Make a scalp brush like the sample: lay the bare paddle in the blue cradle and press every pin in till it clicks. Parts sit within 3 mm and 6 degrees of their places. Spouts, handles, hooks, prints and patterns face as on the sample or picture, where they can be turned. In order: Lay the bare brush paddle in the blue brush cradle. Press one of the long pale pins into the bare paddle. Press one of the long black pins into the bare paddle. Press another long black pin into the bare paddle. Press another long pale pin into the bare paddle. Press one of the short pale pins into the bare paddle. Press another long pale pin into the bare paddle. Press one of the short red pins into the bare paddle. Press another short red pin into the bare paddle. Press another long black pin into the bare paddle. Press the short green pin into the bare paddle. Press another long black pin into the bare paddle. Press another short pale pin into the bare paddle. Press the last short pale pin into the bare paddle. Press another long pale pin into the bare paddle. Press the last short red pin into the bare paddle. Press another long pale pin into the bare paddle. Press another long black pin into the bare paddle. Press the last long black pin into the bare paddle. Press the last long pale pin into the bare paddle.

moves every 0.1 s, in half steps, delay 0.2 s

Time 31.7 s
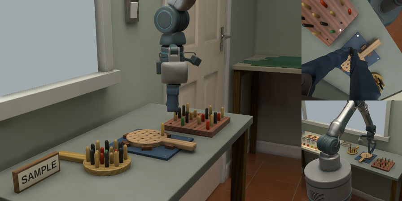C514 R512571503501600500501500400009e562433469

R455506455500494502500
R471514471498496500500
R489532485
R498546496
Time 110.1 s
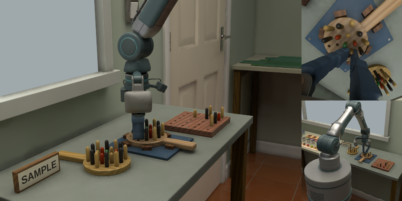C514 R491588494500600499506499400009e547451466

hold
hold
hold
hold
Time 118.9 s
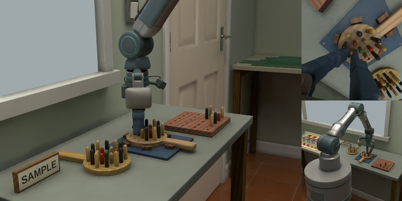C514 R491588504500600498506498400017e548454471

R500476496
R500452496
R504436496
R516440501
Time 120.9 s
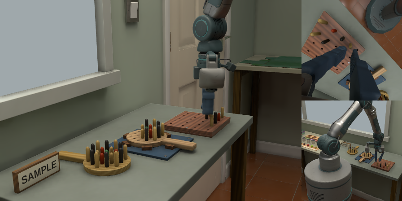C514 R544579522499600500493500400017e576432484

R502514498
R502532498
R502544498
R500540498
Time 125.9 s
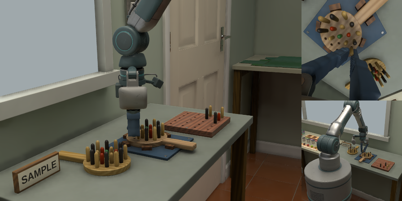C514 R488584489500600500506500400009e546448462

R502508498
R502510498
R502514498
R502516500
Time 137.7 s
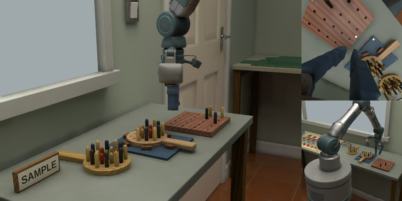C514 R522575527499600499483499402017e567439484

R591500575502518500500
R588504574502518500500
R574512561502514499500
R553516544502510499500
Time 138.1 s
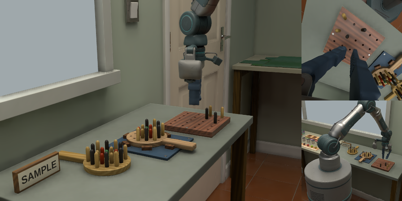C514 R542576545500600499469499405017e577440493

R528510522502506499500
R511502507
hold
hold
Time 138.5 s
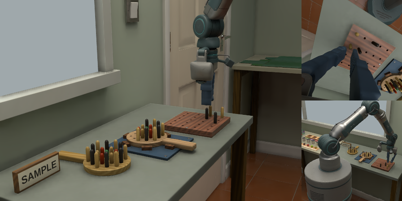C514 R547579549500600500465500406017e581442497

R501498497
R501500497
R501516497
R501532497
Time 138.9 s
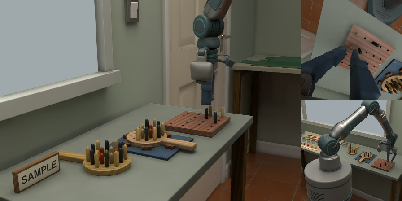C514 R547579549500600500466500406017e581442497

R501542497
R501540497
R502524499
R502510499
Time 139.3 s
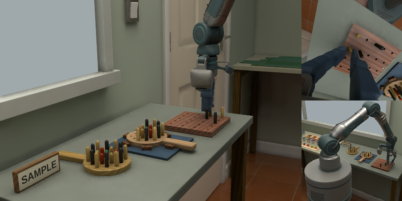C514 R547586549500600500466500406017e579447499

R501500502
R502498499
hold
R501496497500500500484
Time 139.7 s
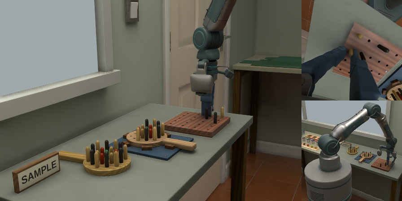C514 R547588550500600500466500406017e579448500

hold
hold
hold
R501492497
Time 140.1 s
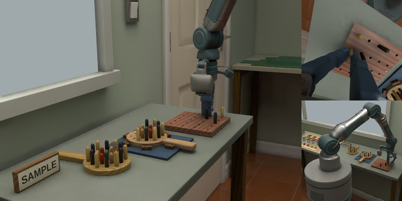C514 R547588550500600500466500406009e579448500

R501466497
R501438497
R498424494
R489430487500496500500
R462448471499492498500
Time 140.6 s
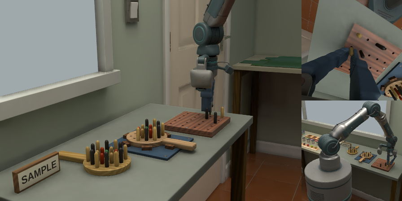C514 R547579549500600500466500406009e581442497

R435468453499486498500
R414486438500484500500
R408494432500482500500
R406496430500480500500
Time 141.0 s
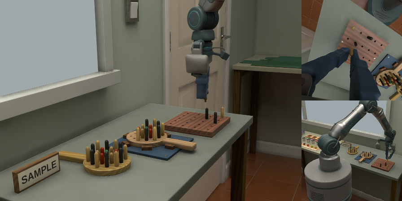C514 R536572542501600500473500404009e576438490

R405496430499480502500
R406498431498482502500
R406498432498482502500
R406498432500480500500
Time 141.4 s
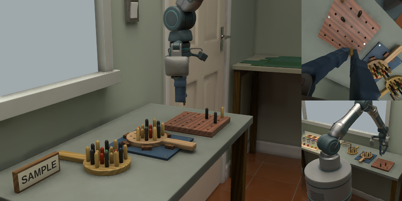C514 R519572530501600500485500401009e566440482

R406496431500480502500
R409496434500482502500
R416498439498484502500
R438506452498488500500
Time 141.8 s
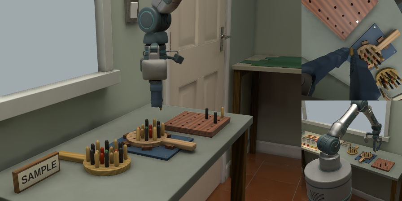C514 R500572517501600500498500400009e556444474

R461516469500492502500
R485530487500496502500
R496544496
R504548500
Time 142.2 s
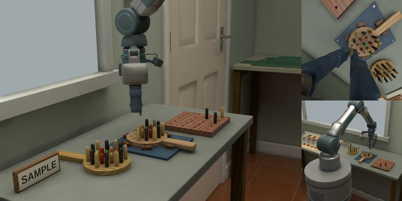C514 R488574509500600500506500400009e551449471

R504540500
R504522498
hold
hold
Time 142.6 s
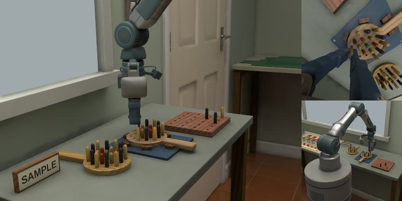C514 R488583509500600499506499400009e548454473

hold
hold
R500502498
R500506498
R502508498
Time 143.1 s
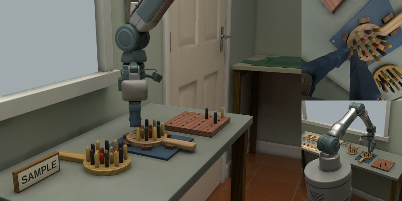C514 R488583509500600499506499400009e548454473

R502508498
R502510498
R502512498
R502516498
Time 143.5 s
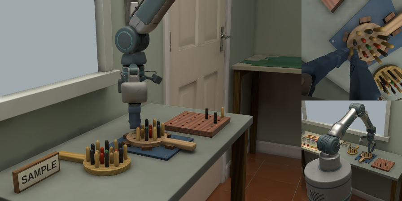C514 R488585509500600499506499400009e548456473

R502518498
hold
hold
R502504498
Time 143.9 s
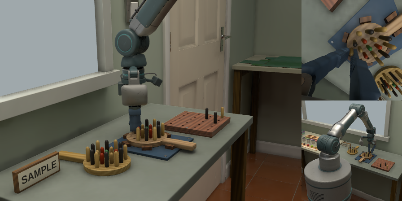C514 R488587509500600500506500400008e547457473

R502500498500500500510
R502498496500500500508
hold
R502498498
R502492498
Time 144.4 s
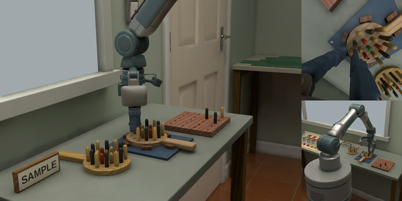C514 R488587508501600500506500400017e547457473

R500474498
R500454496
R504442496
R516446501
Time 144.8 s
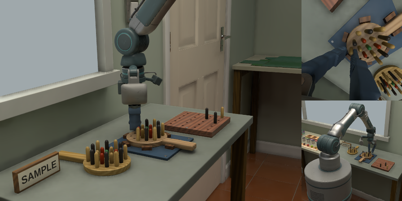C514 R488583508500600500506500400017e548454472

R545462515500504500500
R578480527500508500500
R602492534500510500500
R611496536500510500500
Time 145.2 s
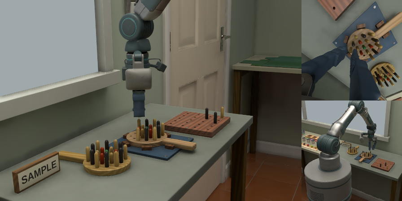C514 R496576511500600500503500400016e554445473

R611498536500510500500
R610498536500510498500
R611498536500510498500
R611498536500512498500
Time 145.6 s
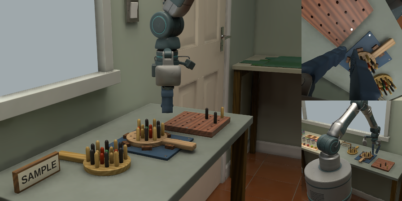C514 R518575518499600500496500400017e565438479

R610500537502512500500
R605506535502510498500
R589512528502508498500
R566516519500506498500
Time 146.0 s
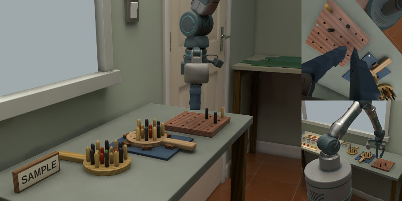C514 R539576526499600500489500401017e575433485

R535512510
hold
hold
hold
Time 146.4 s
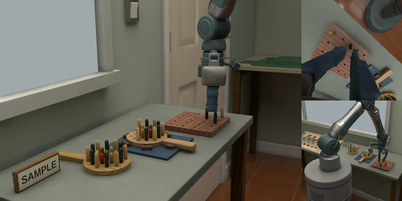C514 R548579529500600499486499401017e579434489

hold
R502514498
R502532498
R502544498
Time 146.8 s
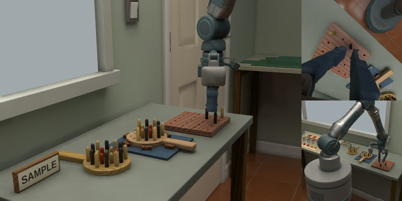C514 R548579529500600500486500401017e579434489

R500540498
R502526498
R502510500
R502500502
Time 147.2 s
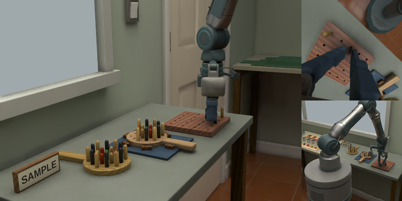C514 R548588529500600500486500401017e576440492

hold
hold
R502496498502500500484
hold
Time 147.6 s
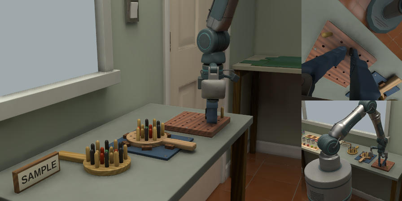C514 R548588529500600500486500401017e576440492

hold
hold
R500492498
R500466498
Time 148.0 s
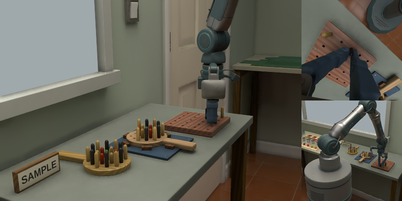C514 R548588529500600500486500401009e576440492

R499438496
R497424494
R488432489
R460450475498496500500
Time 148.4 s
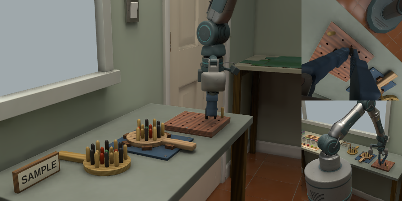C514 R548579529500600501486501401009e579433488

R430468459498494500500
R408484445500492500500
R401494441500490500500
R399498440500490502500
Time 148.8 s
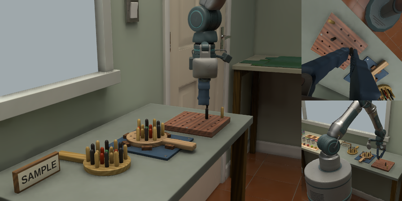C514 R536572523501600500489500401009e574430481

R399498440498490502500
R400496438498490502500
R399496439498490502500
R398498439500492502500
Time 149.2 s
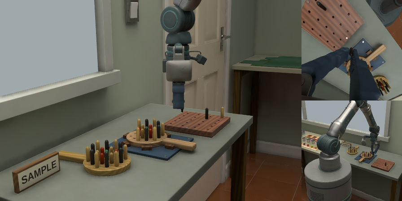C514 R513572510501600500497500400009e564434474

R399498441500492502500
R404498442500490502500
R413498447500490502500
R435504460
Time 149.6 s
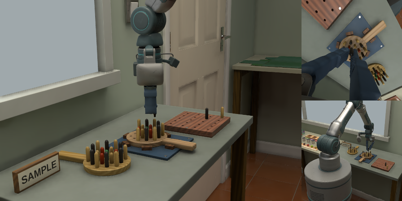C514 R493572498501600500504500400009e554440466

R459516474500496500500
R481532489
R494546496
R502548500
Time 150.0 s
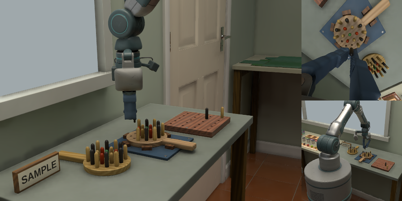C514 R485576494501600500506500400009e548446463

R506540500
R506522498
hold
hold
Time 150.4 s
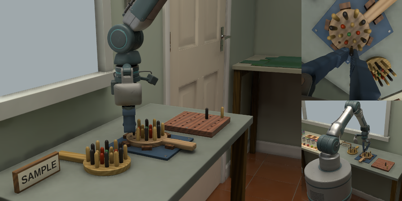C514 R485583494501600500506500400009e546451464

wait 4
R502496500
hold
hold
R502498500
hold
hold
R502502498
R502506500
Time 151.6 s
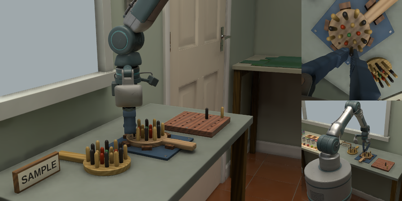C514 R485583494500600500506500400009e546451464

R502510500498500502500
R502510500
R502512498
R502516498
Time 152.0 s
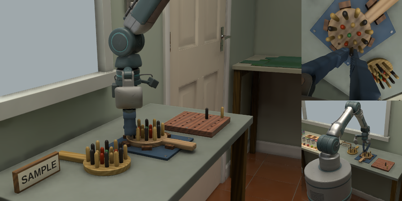C514 R485585494500600499506499400009e546452465

R502520498
R502518502
hold
R502510500
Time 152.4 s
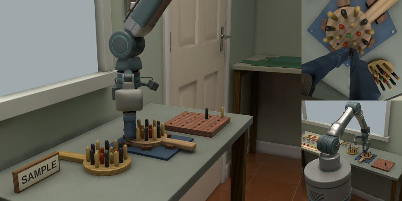C514 R485587494500600499506499400009e545454465

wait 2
R502504500
R504500500500500500510
R504500500500500500508
hold
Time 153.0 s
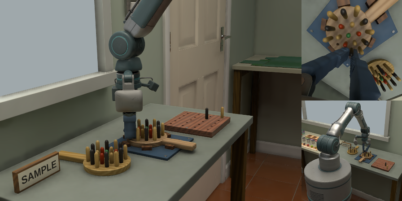C514 R485587494500600499506499400010e545454465

R502496500
R502492500
R500474498
R502454498
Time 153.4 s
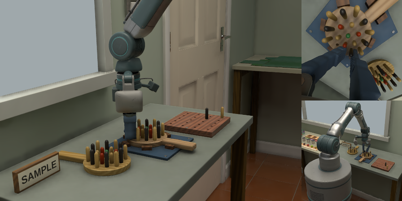C514 R486587494500600499506499400017e545454465

R504440500
R514444507
R536462528500504500500
R565480552500506500500
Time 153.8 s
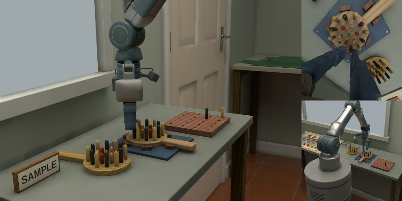C514 R487576495500600499506499400017e548447464

R584494567500508500500
R589496572502508500500
R590498573502510500500
R591498573500510498500
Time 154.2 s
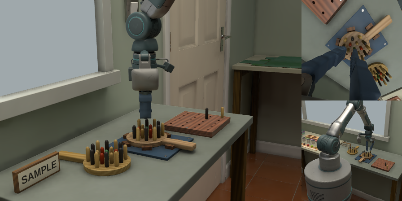C514 R501575506499600499501499400017e556441471

R592498574500510498500
R592498572502508498500
R591496571502508500500
R590498572502510500500
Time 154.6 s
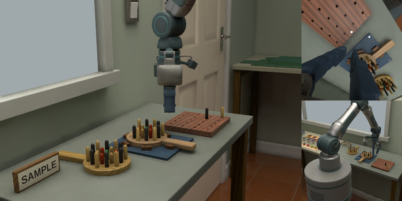C514 R519575521500600499495499400017e565438480

R589500573500510500500
R586506569502508498500
R572512555502506498500
R553516540502506498500
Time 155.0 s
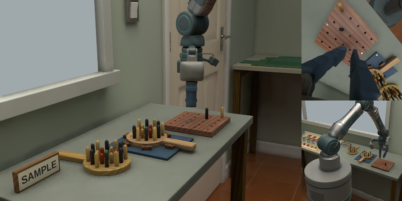C514 R536576536499600499488499401017e575438489

R529512521
hold
hold
hold
